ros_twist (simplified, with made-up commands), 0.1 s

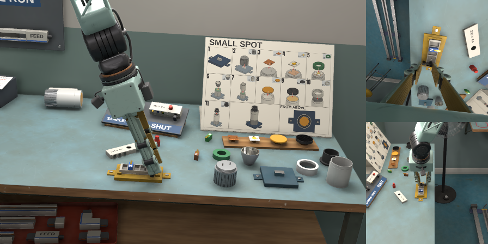R 545 637 52, 36 1 -93, -2 100 0, 37. Camera 612 -471 688, 0 91 -42, 100 2 6

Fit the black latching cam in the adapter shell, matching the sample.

twist: {linear: {x: 0.001, y: -0.001, z: 0.000}, angular: {x: 0.00, y: 0.00, z: 0.00}}
gripper: {position: 0.047}
